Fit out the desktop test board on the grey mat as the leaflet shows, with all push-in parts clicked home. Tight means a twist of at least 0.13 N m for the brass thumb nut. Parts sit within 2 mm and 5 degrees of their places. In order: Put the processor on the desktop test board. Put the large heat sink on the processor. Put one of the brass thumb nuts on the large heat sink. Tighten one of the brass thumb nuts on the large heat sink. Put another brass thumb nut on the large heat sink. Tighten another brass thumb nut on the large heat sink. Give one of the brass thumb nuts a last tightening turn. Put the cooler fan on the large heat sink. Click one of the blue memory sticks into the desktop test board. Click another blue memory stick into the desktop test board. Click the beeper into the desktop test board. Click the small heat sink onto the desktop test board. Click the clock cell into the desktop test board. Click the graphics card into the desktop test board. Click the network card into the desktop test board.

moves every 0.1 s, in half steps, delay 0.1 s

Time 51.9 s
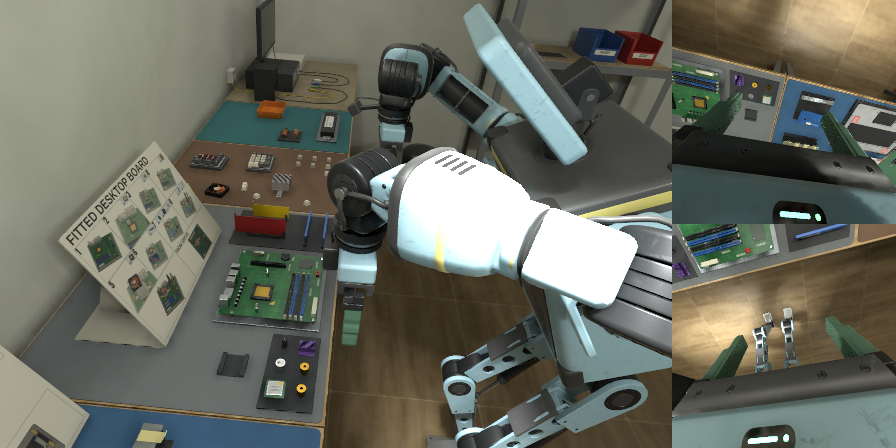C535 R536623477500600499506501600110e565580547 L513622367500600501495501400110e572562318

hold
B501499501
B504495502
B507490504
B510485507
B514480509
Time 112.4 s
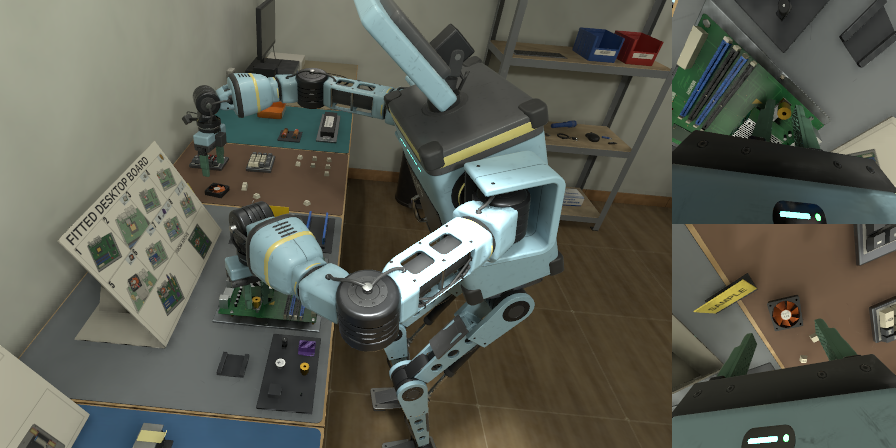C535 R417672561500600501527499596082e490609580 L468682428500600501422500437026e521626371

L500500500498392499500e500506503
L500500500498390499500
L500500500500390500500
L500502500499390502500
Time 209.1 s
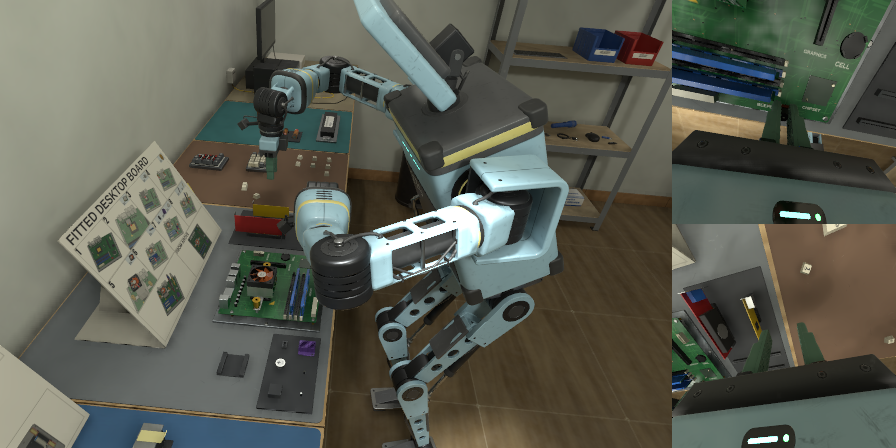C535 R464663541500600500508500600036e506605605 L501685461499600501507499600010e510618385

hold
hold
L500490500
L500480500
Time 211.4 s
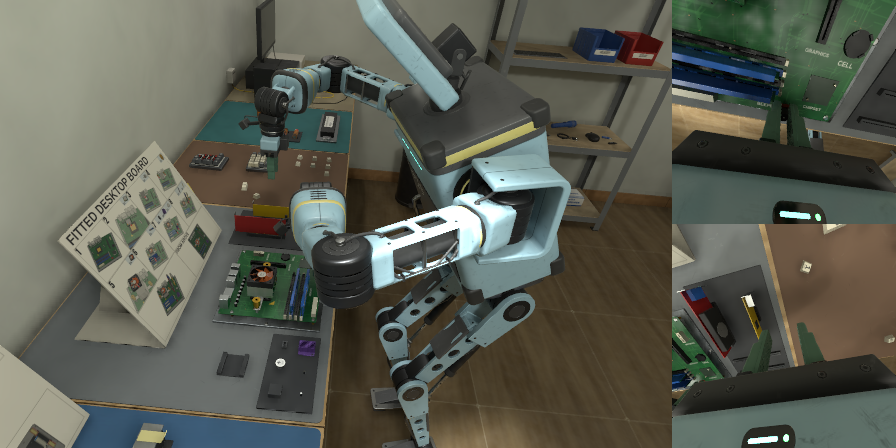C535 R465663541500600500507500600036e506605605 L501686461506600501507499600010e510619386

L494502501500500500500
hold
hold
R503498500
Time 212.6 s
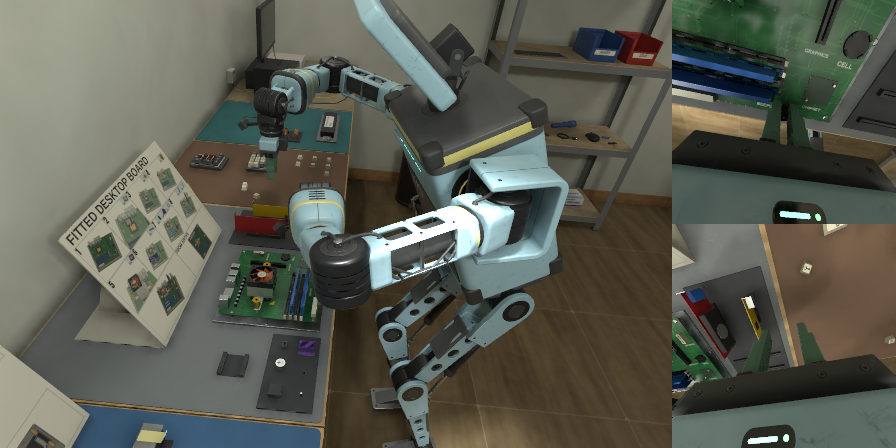C535 R464663541500600500508500600036e506605605 L501686461507600501507499600010e510619386

L500498500
hold
hold
L500494500
L500488500
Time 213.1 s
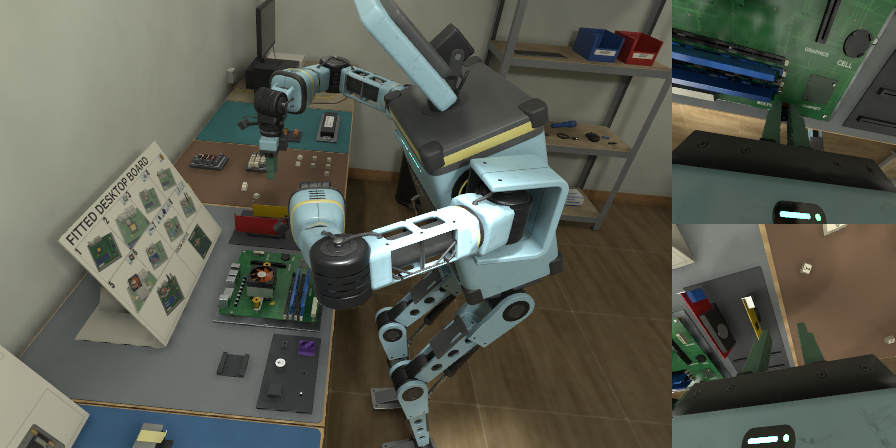C535 R464663541500600500508500600036e506605605 L501685461507600501507499600010e510618386

hold
L500498500
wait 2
L500502500
L500504500
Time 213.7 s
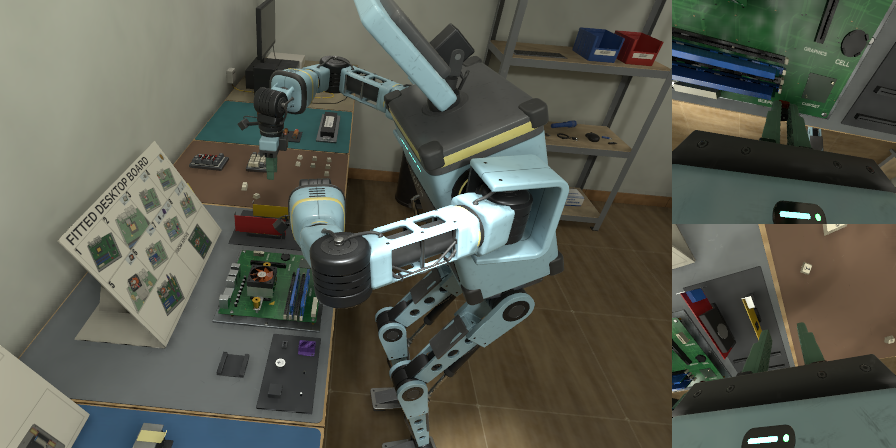C535 R464663541500600500507500600036e506605605 L501684461507600501507499600010e510618386

hold
hold
hold
L498508499
L498514499
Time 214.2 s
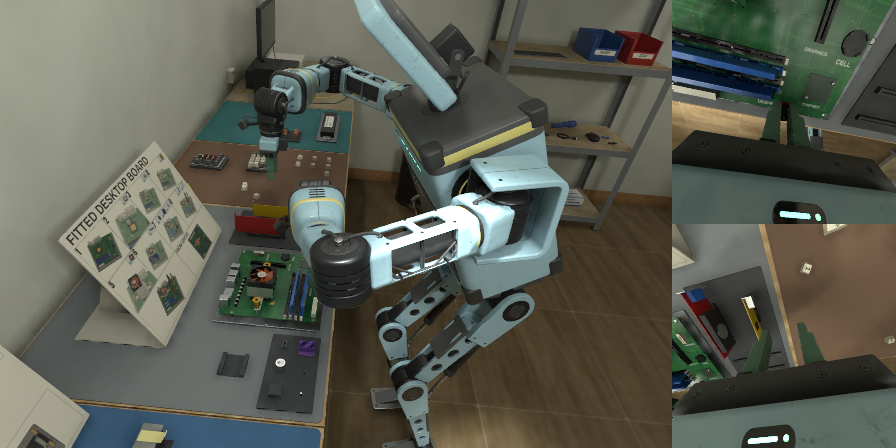C535 R464663541500600500507500600036e506605605 L501685461507600501507499600010e510618386

L500516500
L500514500
hold
hold
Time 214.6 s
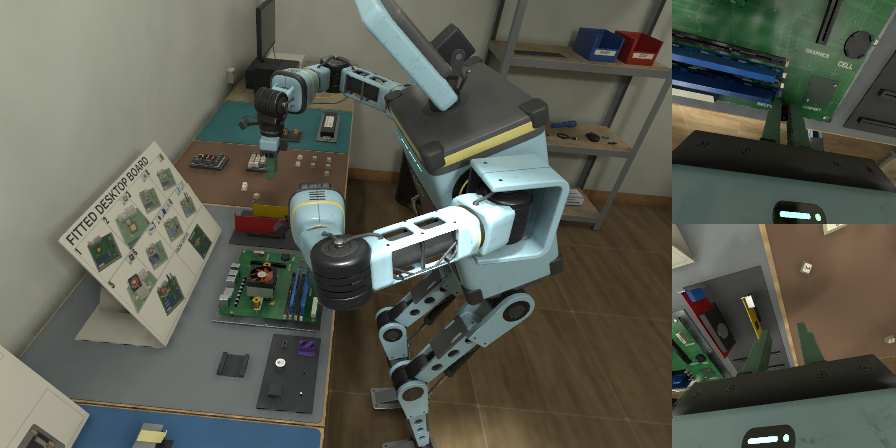C535 R465663541500600500507500600036e506605605 L501686461506600501507499600010e510619386

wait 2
L500506500
L500500500500500503500
L502498501501500508500
L502498501501500511500
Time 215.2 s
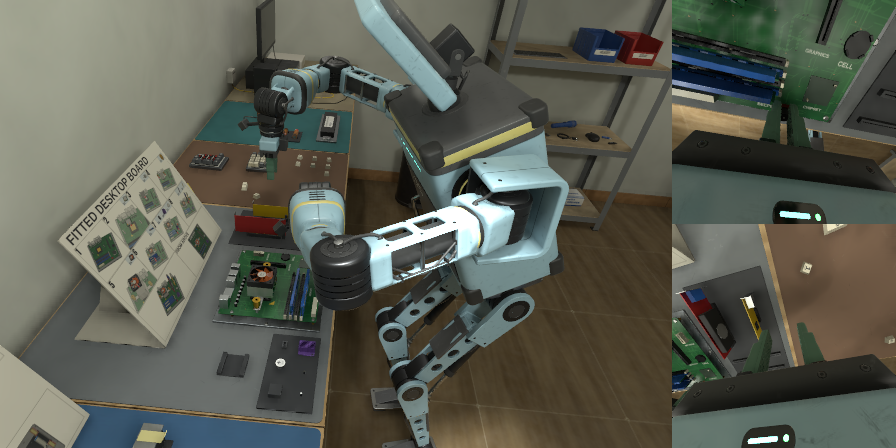C535 R464663541500600500507500600036e506605605 L501686461504600501507499600010e510619385

hold
L501500498500500503500
L500500500
hold
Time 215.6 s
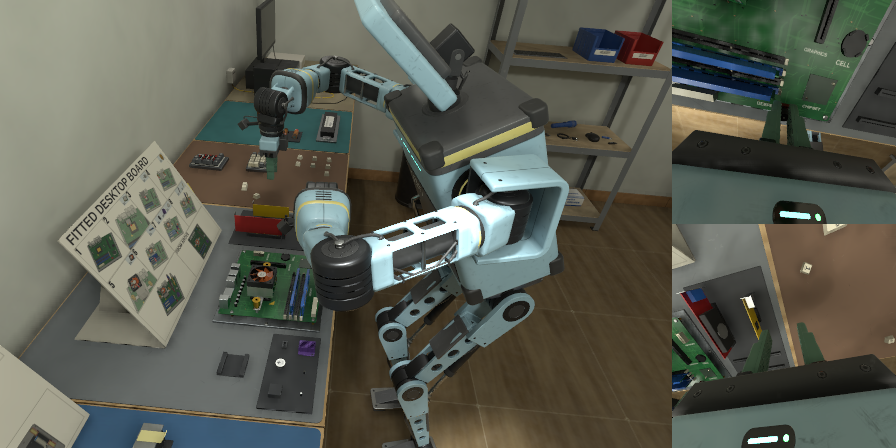C535 R464663541500600500507500600036e506605605 L501686461500600502507498600010e511619385

hold
L500504500
L500508500
L500510500
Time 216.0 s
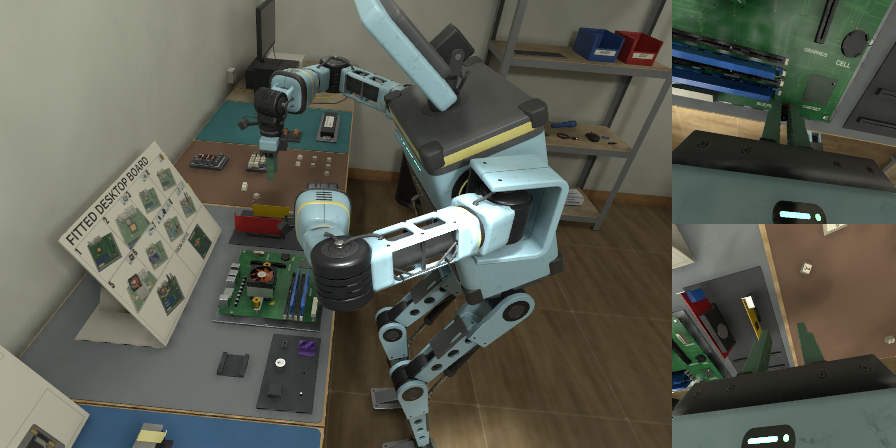C535 R464663541500600500508500600036e506605605 L501686461500600502507498600010e511619385

L500514500
hold
hold
L500512500
L500508500500500500510
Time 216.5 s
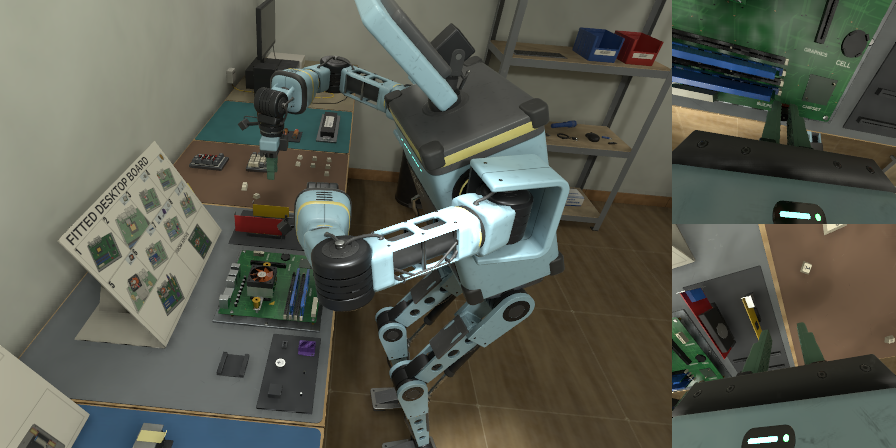C535 R465663541500600500508500600036e506605605 L501686461500600501507499600010e510619385

L500508500500500500503
hold
hold
hold
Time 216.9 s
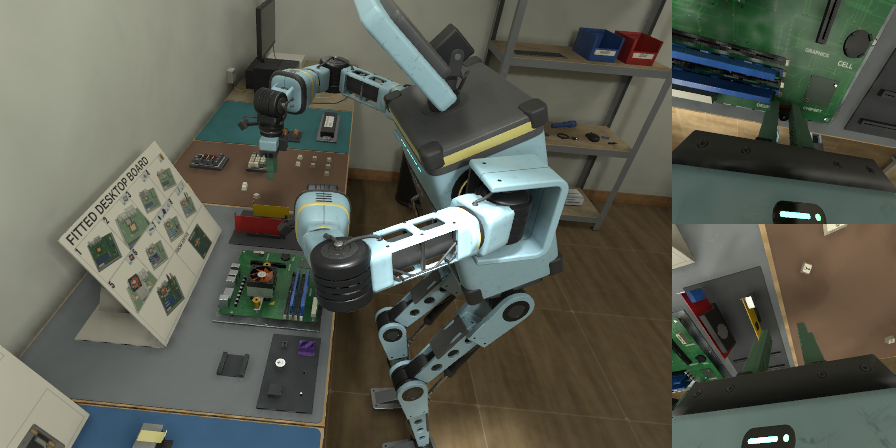C535 R464663541500600500507500600036e506605605 L501687461500600501507499600016e510619385

hold
hold
hold
L500500500500500500504
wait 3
L500496500
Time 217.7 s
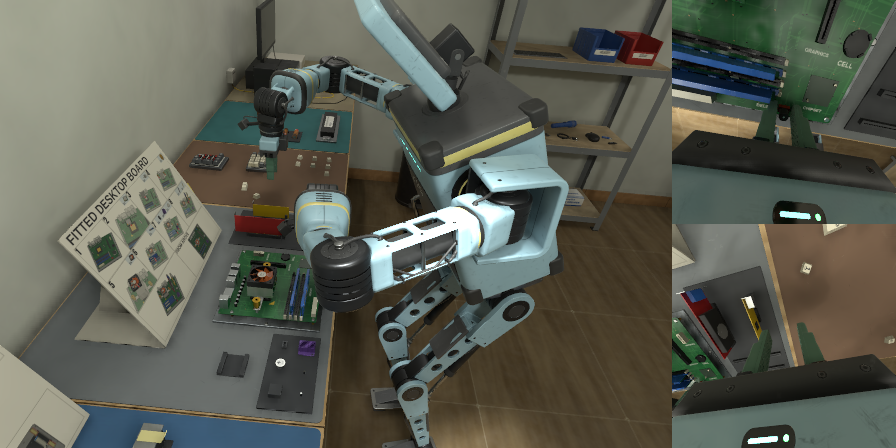C535 R464663541500600500508500600036e506605605 L501687461500600501507499600020e511619385

L502492501
L502490501
L500492500
hold
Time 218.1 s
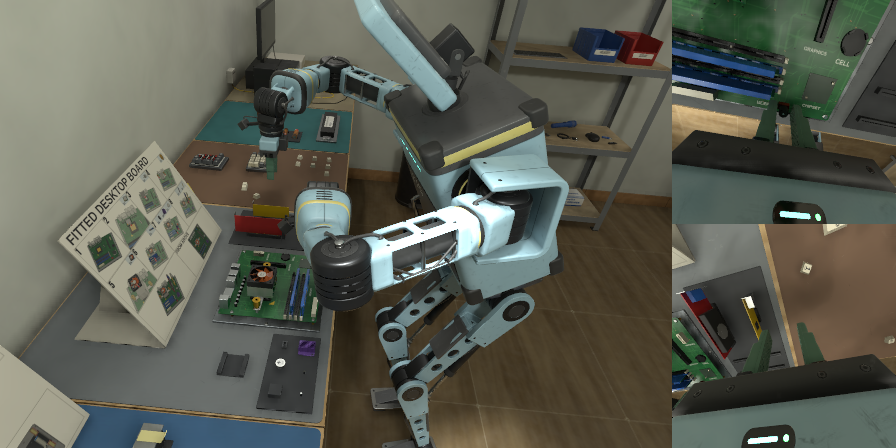C535 R464663541500600500508500600036e506605605 L502685461500600501507499600020e510618385

L500498500
L500500500500500500480
hold
hold
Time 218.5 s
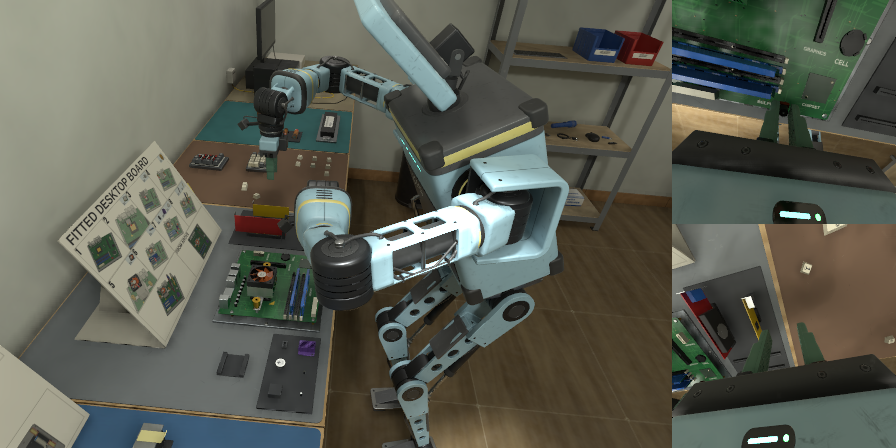C535 R464663541500600500507500600036e506605605 L501685461500600501507499600010e510618385

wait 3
L500508500
L500516500e500502503
L500520500
L499522502
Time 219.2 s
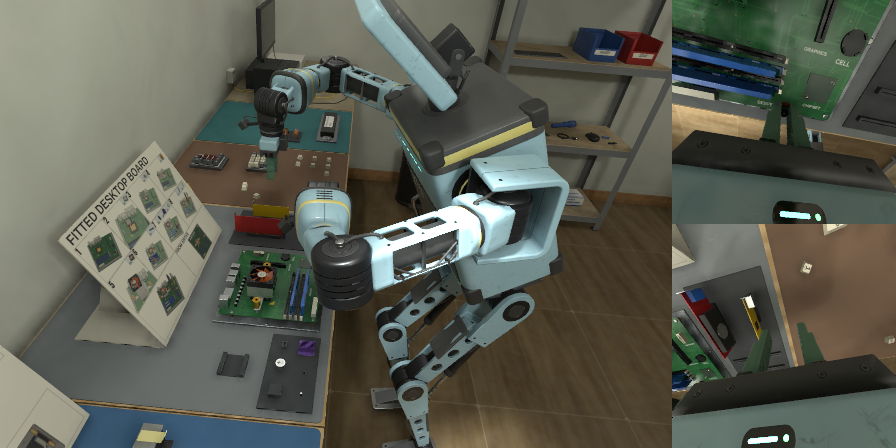C535 R465663541500600500507500600036e506605605 L502685461500600501507499600010e511618385

hold
hold
hold
L500516500
L500508500
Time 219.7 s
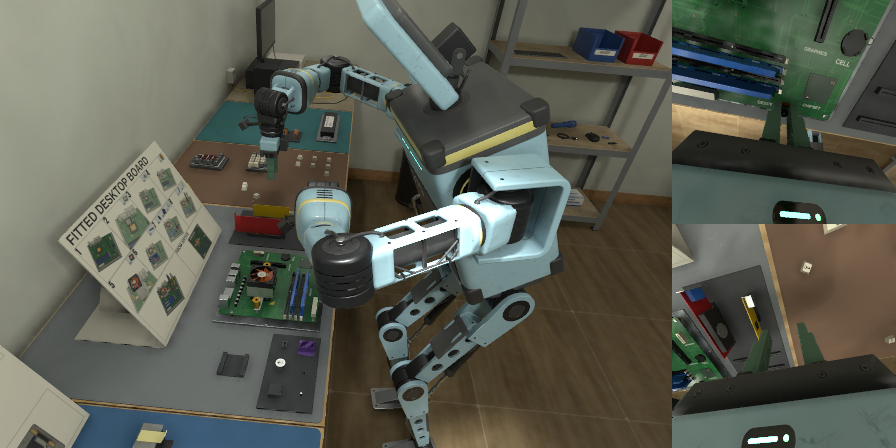C535 R465663541500600500507500600036e506605605 L502685461500600501507499600010e510618385

L499502502
L499496502
hold
hold
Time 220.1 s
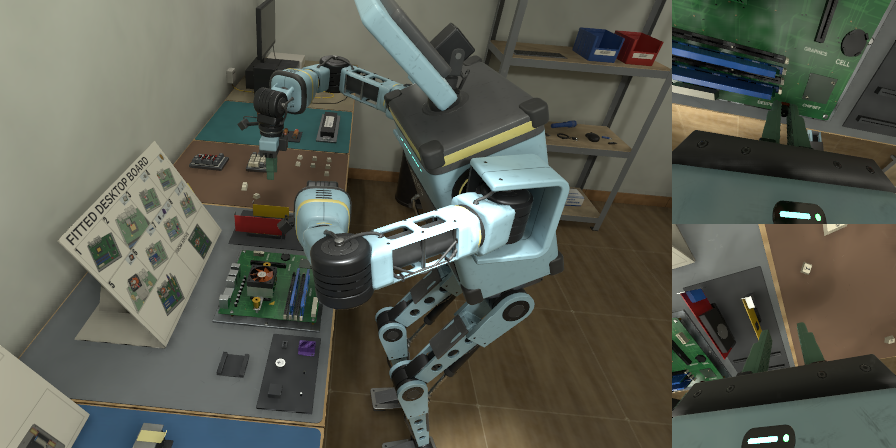C535 R464663541500600500507500600036e506605605 L502685461501600501507499600010e510618385

L499496502500500500511
hold
hold
hold
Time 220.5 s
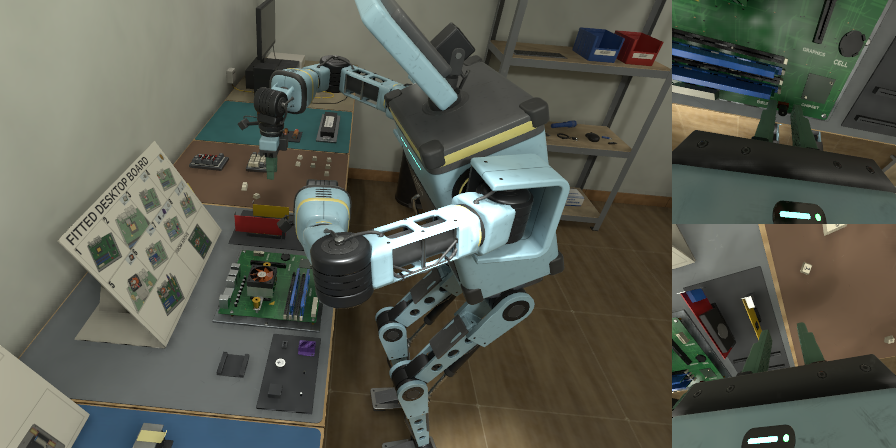C535 R464663541500600500508500600036e506605605 L501685462501600501507499600021e510617385

L501500498
hold
hold
hold
L500478493
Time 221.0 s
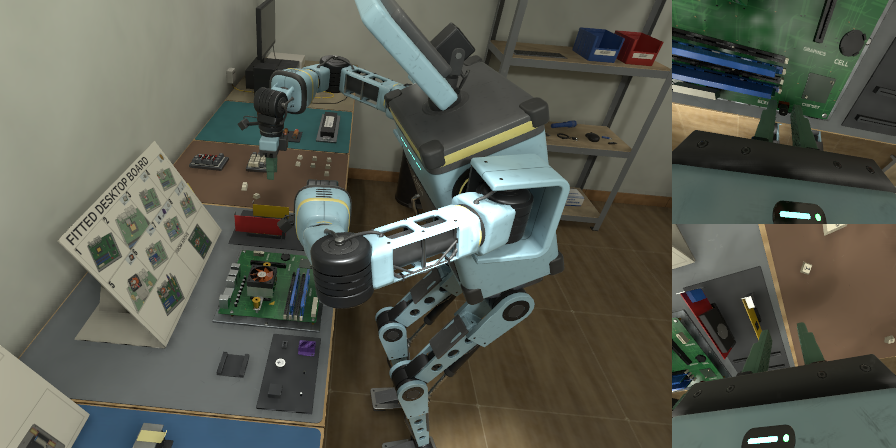C535 R464663541500600500508500600036e506605605 L501685461501600501507499600021e510617385

L499454482500500500503
L495442454
L495444428500500500504
L494454410
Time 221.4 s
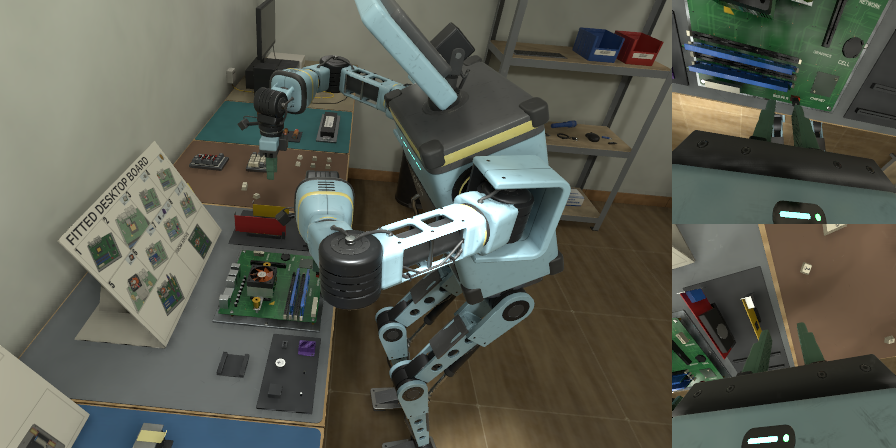C535 R464663541500600499507500600036e506605605 L501673452500600501507499600028e516611376

L493470401498500499503e562476419
L491484397e567484426
L491494397498500499504e573496428
L491506397e576504434
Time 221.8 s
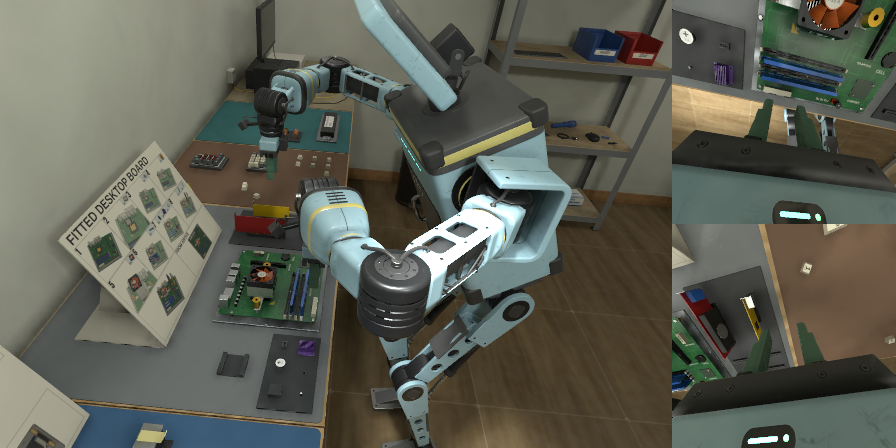C535 R464663541500600499508501600036e506605605 L499669429500600501507499600035e531608359

L492520398500500500503e575510444
L492538405e566516457
L494554420498500499500e552520469
L497558448
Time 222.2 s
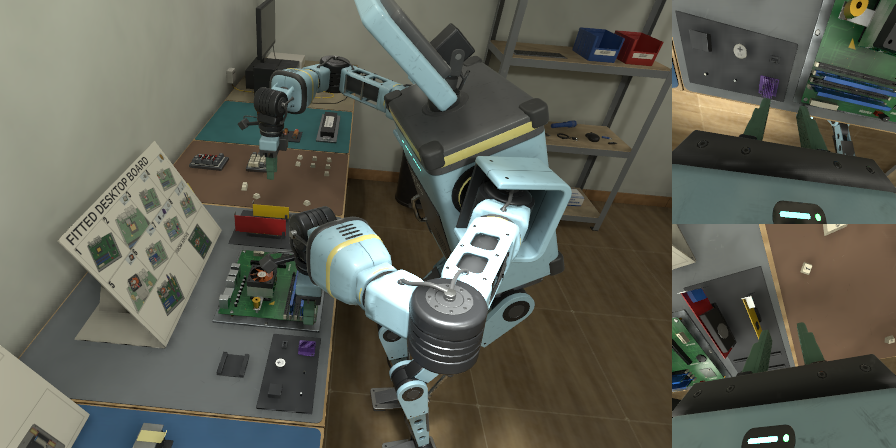C535 R464663541500600500507500600036e506605605 L498677409501600501507499600038e546611349

L497548475
L500530493
L500510500
hold
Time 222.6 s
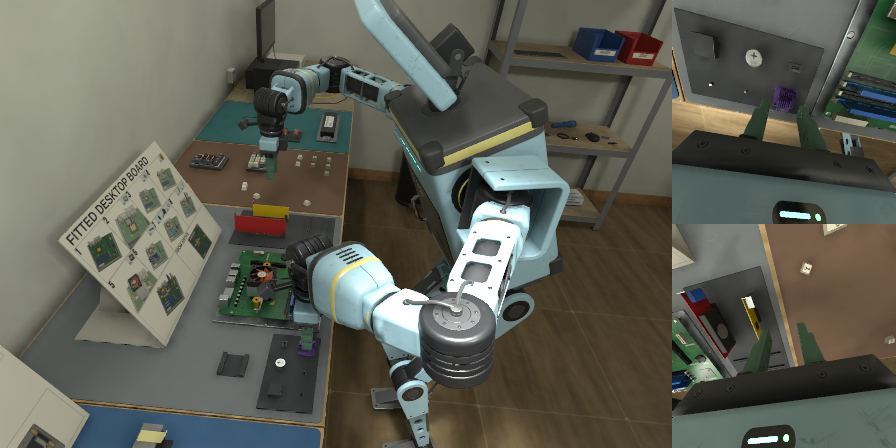C535 R464663541500600500508500600036e506605605 L498684406501600500507500600038e547614349

hold
L497510500
L497522500502502501500
L500528500
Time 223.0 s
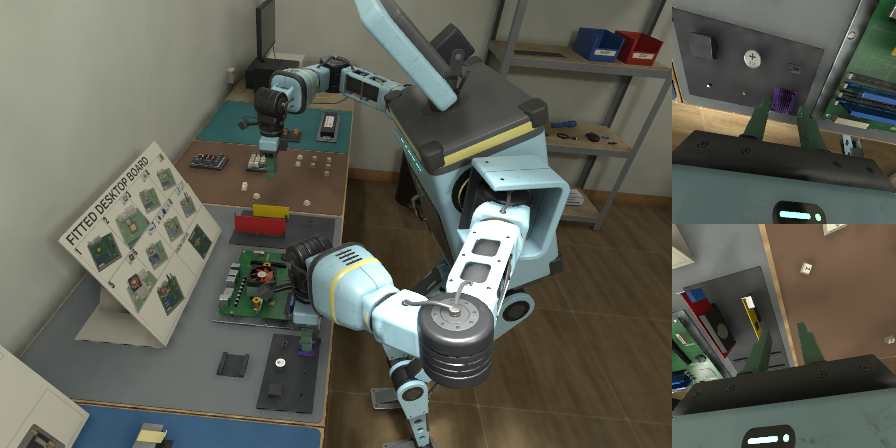C535 R464663541500600500508500600036e506605605 L497686406500600500507500600038e547615349

L500526500
L500518500
L500510500
hold
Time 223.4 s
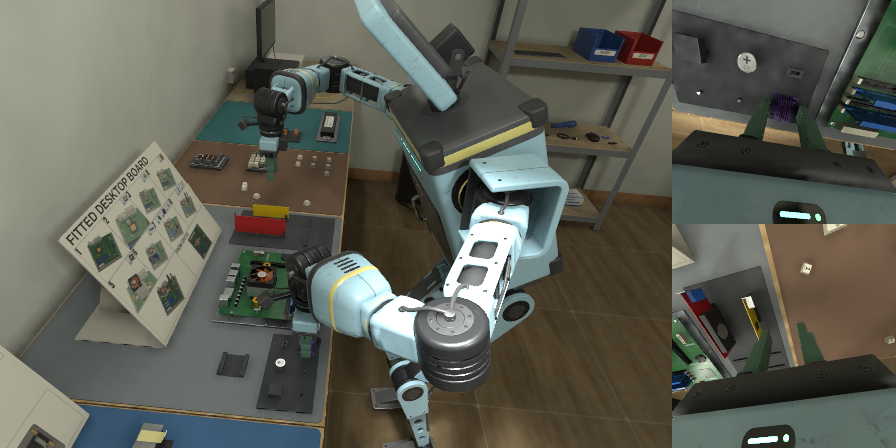C535 R464663541500600500507500600036e506605605 L497690406500600501508499600038e547617349

hold
L500500500500500500462
hold
hold
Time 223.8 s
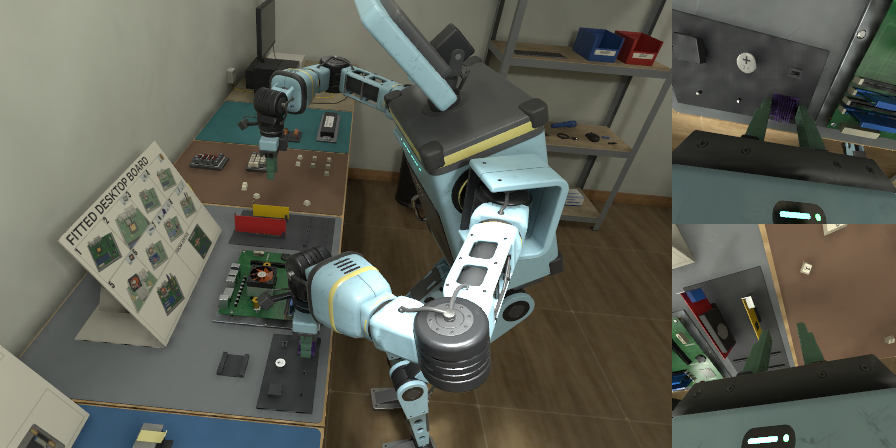C535 R464663541500600500507500600036e506605605 L497690406500600501508499600021e547617349

hold
hold
hold
L500474500
L499448504
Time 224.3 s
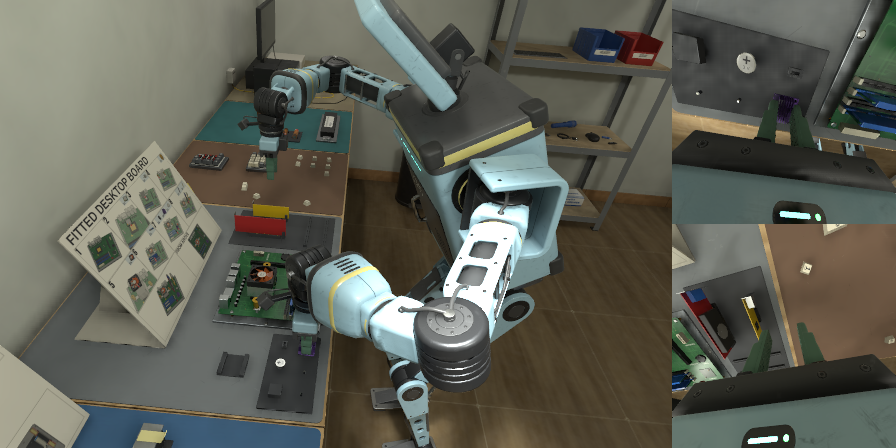C535 R464663541500600500507500600036e506605605 L497688406500600501508499600018e547616349

L500436523
L499438544e469472517
L497450573e446476531
L497464596e427484550
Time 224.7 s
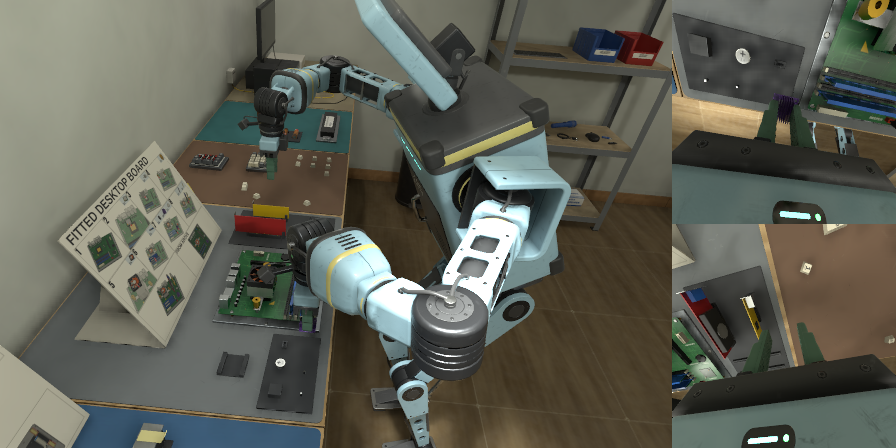C535 R464663541500600500508500600036e506605605 L497675415500600501508499600018e541611352

L497476606e421490557
L494480609e419492569
L496490610500498500500e421498576
L496496610e427498585
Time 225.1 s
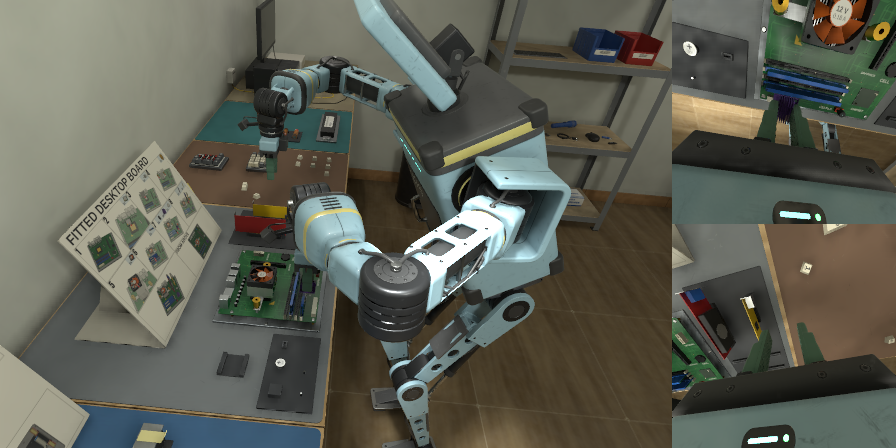C535 R464663541500600500508500600036e506605605 L496671439500600500507500600018e523609367

L496506610e433504590
L496514608e441510593
L496530603502500501500e451520591
L498544592e462528582
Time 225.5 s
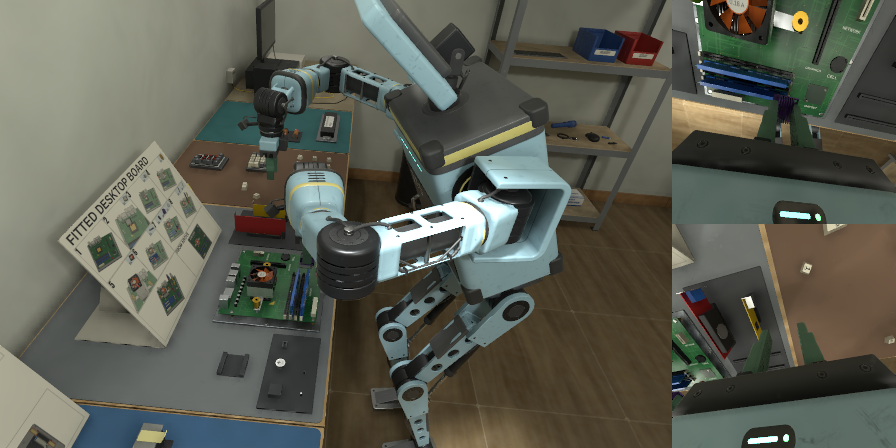C535 R464663541500600500508500600036e506605605 L494674463501600500507499600018e509611387

L498550562
L498550532
L498532509
hold
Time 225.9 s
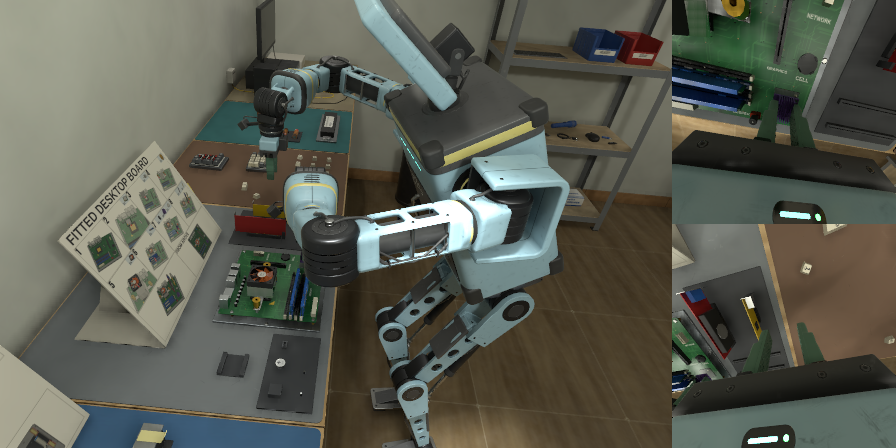C535 R464663541500600500507500600036e506605605 L494684472500600501507499600018e506617396

hold
hold
L500506500
L499512502
L499516502
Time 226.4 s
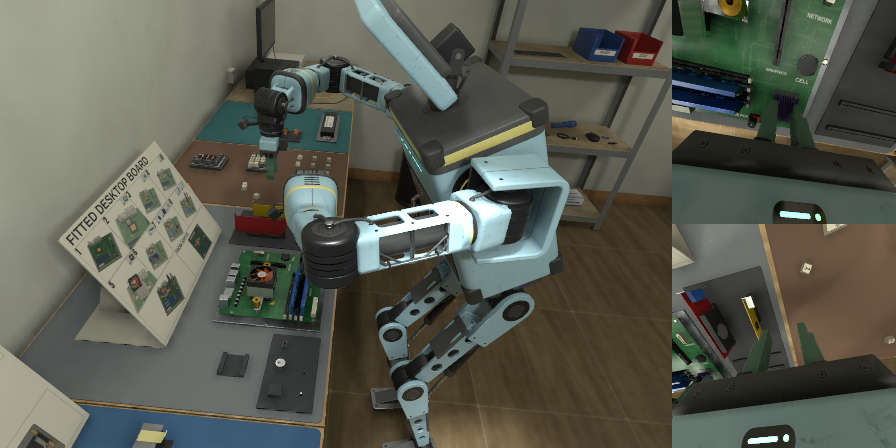C535 R464663541500600500507500600036e506605605 L494685472500600501507499600018e506618396

L500514500
hold
hold
hold
L500514500
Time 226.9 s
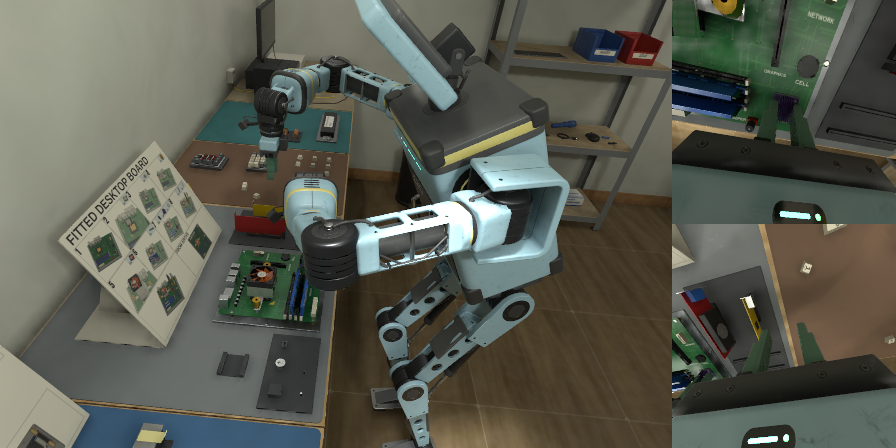C535 R464663541500600500508500600036e506605605 L494686472500600501507499600018e506619396

L500520500
L501526498
L501532498
hold
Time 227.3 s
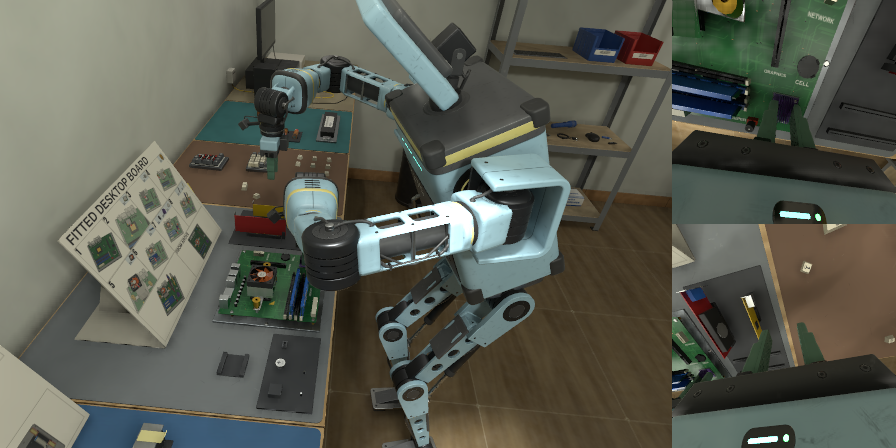C535 R465663541500600500507500600036e506605605 L494686472500600501507499600018e506619396

L502532501
hold
hold
L502520501
L502510501
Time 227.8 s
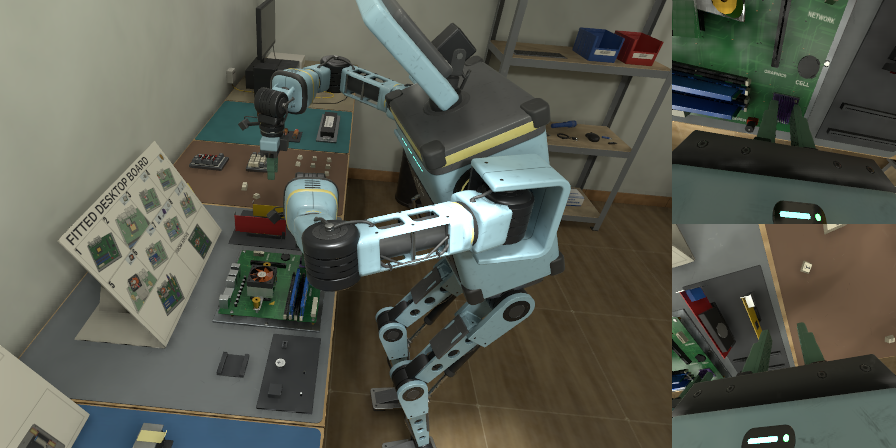C535 R465663541500600500507500600036e506605605 L494686472500600501507499600018e506619396

L502502501
L502494501
hold
L502492501
hold
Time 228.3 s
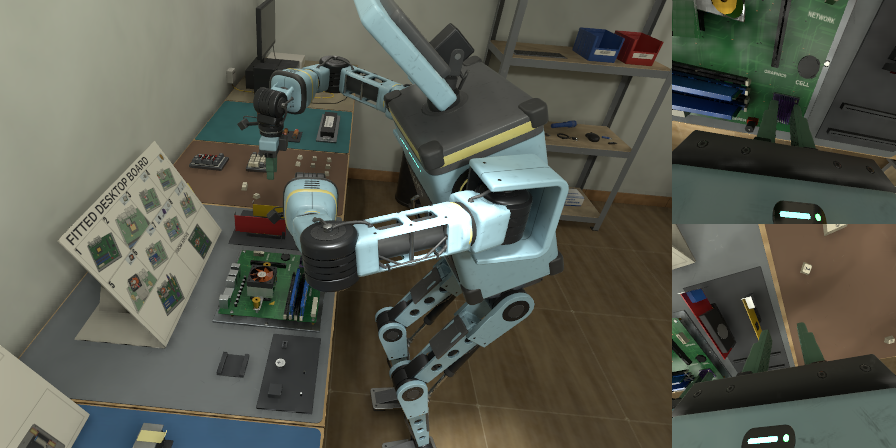C535 R464663541500600500508500600036e506605605 L494686472500600501507499600018e506619396

hold
L502492501500500500512
hold
hold
L501502498
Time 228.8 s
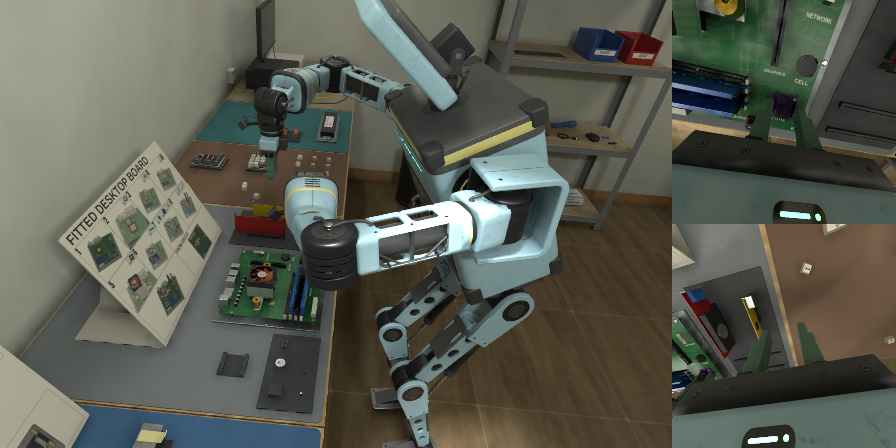C535 R464663541500600500508500600036e506605605 L494685472500600501507499600030e506618396

hold
hold
hold
L498478496
L497452488
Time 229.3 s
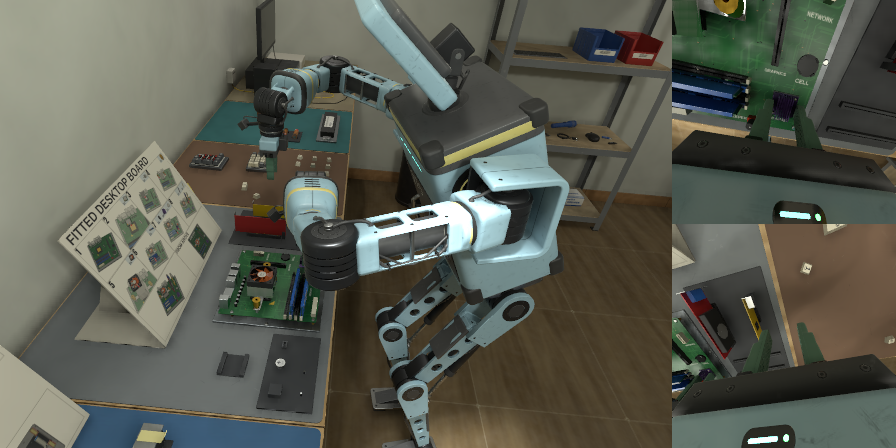C535 R464663541500600500508500600036e506605605 L494685472500600501507499600030e506618395

L495440461e512458461
L491442430
L488454410
L487470402500500497503
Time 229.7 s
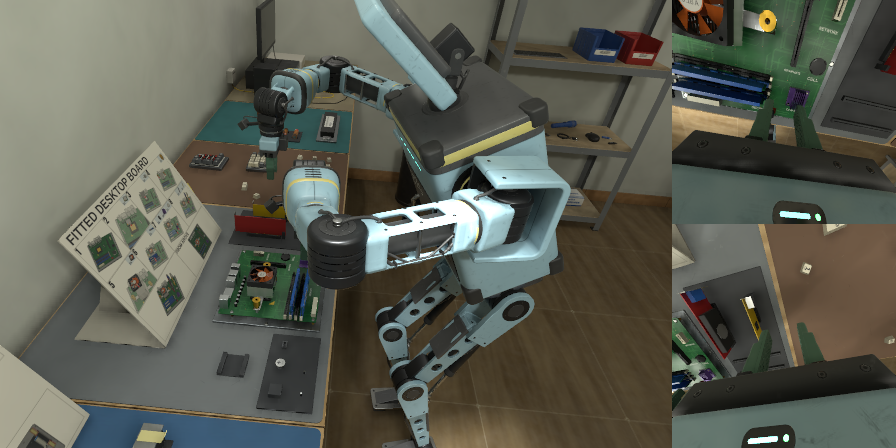C535 R464663541500600499507500600036e506605605 L492672461499600501507499600030e511610383

L487480399
L487486399e554488426
L486494396e560490425
L486500396e561498434
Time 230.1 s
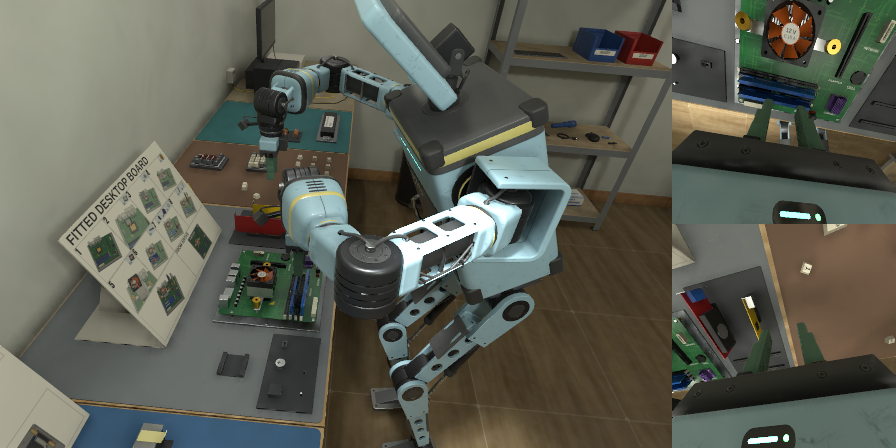C535 R464663541500600499507500600036e506605605 L490668438500600501507499600033e524608366

L486506396e561504441
L485510398498500499503e560504448
L488520397e557510455
L487524399e555510461
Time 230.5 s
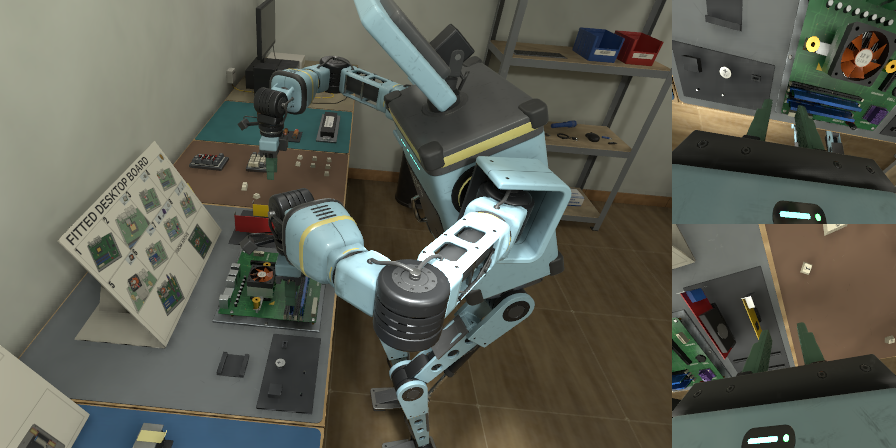C535 R464663541500600500507500600036e506605605 L487670416501600501507499600036e537609354

L488540405e550516468
L488550417e537518478
L493554444e523518487
L495548474
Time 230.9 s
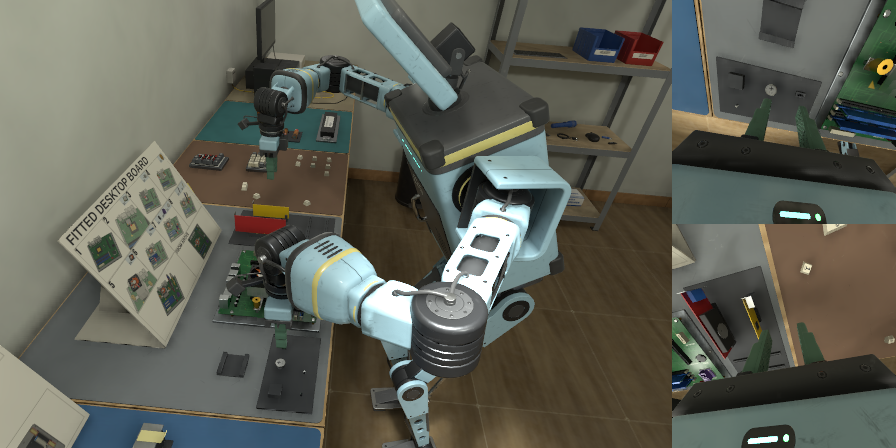C535 R464663541500600500507500600036e506605605 L485681395501600500507500600036e545613350

L496526492
L500510500
hold
hold
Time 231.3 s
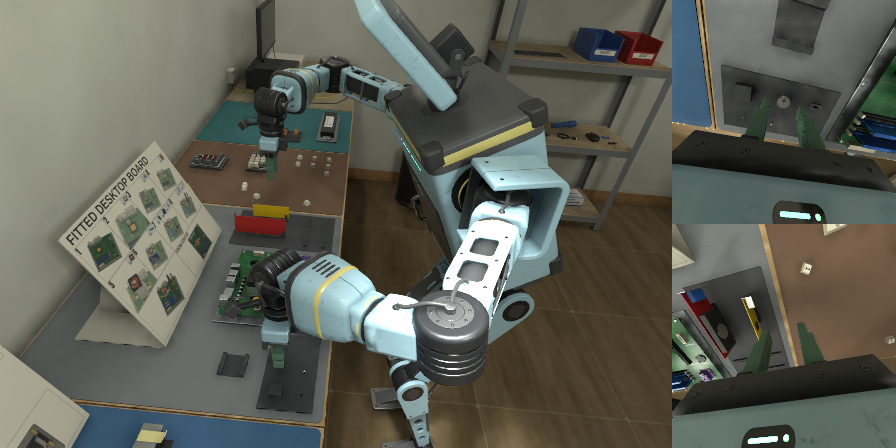C535 R464663541500600500507500600036e506605605 L484684394501600500507500600036e545614350

L500516500
L498530499
L498526499
L498512499500498503500
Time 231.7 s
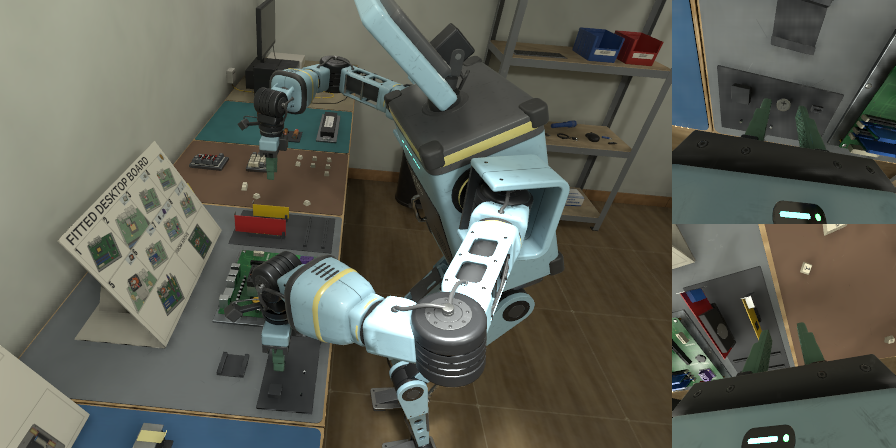C535 R464663541500600500508500600036e506605605 L484688394501600500507500600036e545616350

hold
L503502500500500500500
hold
L500500500500500500465
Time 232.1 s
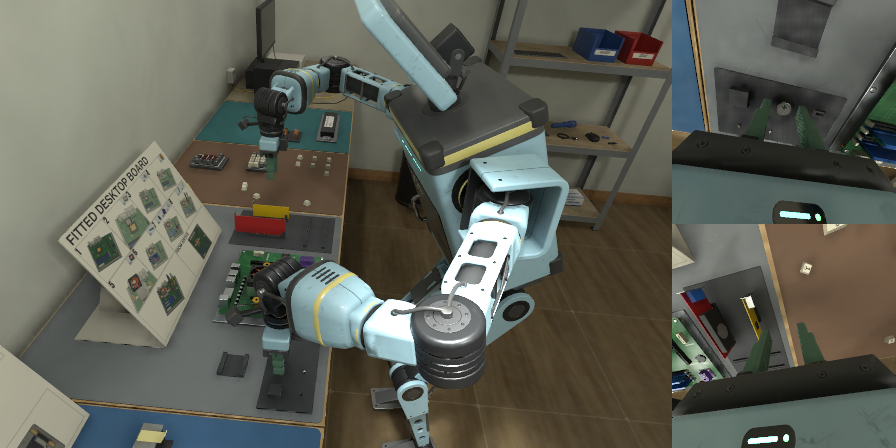C535 R464663541500600500508500600036e506605605 L485689394500600500506500600036e545616350

hold
hold
hold
hold
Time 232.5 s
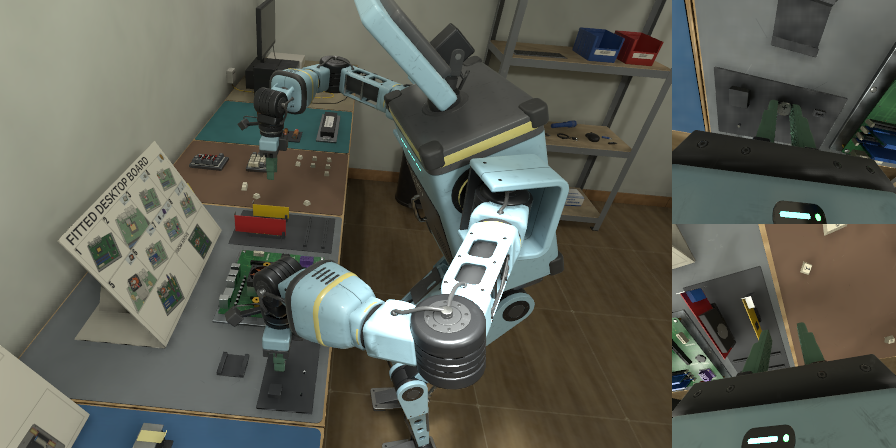C535 R464663541500600500507500600036e506605605 L484689394500600500506500600018e545616350

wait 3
L500476500
L499448504
L500428520
L500424540e483468509
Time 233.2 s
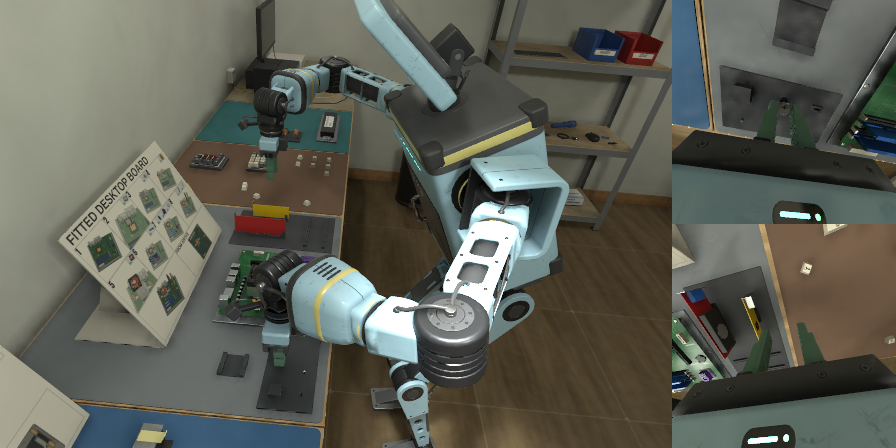C535 R464663541500600500507500600036e506605605 L484679396499600500506500600018e545613349

L497436566
L496454588
L496472600
L495478605e434488550
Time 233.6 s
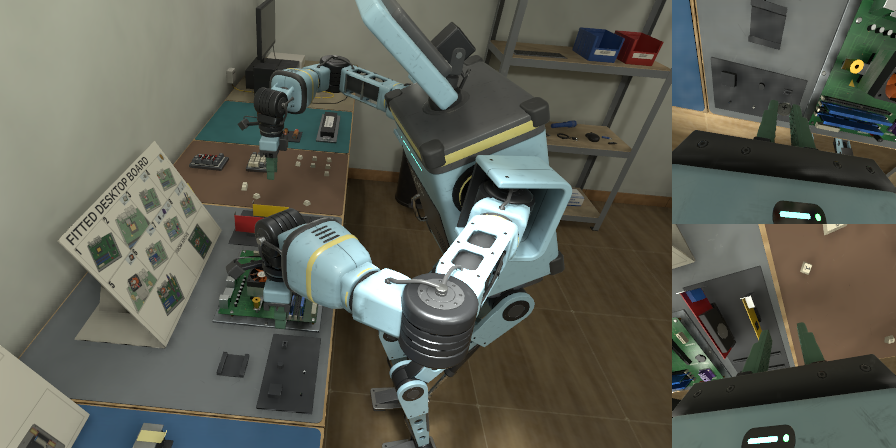C535 R464663541500600500508500600036e506605605 L484669410500600500506500600018e535609356

L497486606e433488557
L498492604e436494564
L495498605e440496565
L497506606e441502573
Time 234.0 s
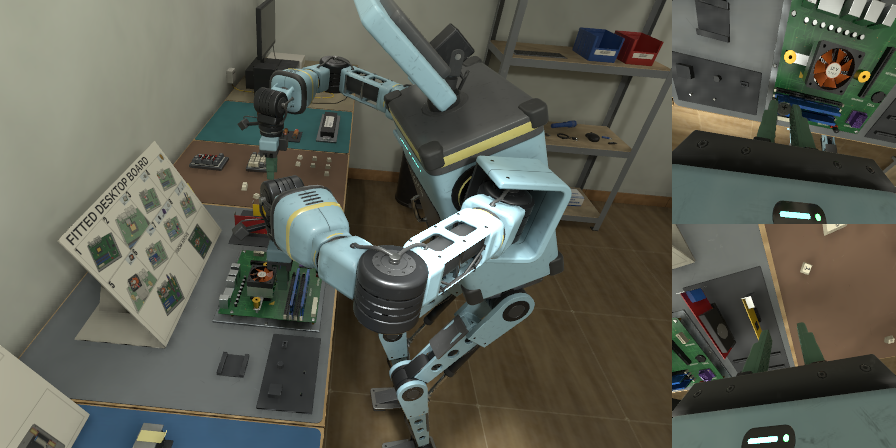C535 R464663541500600500507500600036e506605605 L482666434500600500506500600018e520607370

L497510606e445506579
L495512605502502501500e451506581
L496524603e455512584
L496530600
